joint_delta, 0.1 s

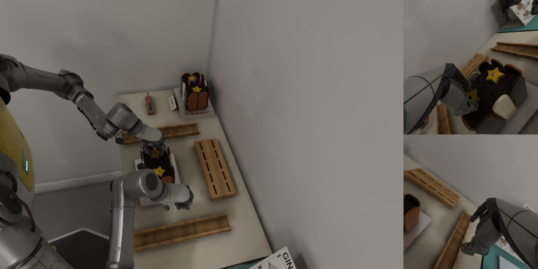R joints 18 37 -45 132 5 -100 69, 509 -199 189, 0 0 -100, 98 -21 0, 38, tips 12 13 134, 16 88 135, 7 47 80, -11 43 71. L joints 30 39 -62 123 12 -72 53, 522 71 144, 4 -1 -100, -89 46 -4, 14, tips 15 -30 134, 16 -71 136, 7 -49 67, -11 -47 60. Torso joints 928. Base. Camera 314 -623 1105, 34 56 -75, 90 -44 8

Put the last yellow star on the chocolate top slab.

Rt500500500i500501500m499500500r500500500 L499500500499499501500486t503482495i503518494m500500500r500500500 B500500500
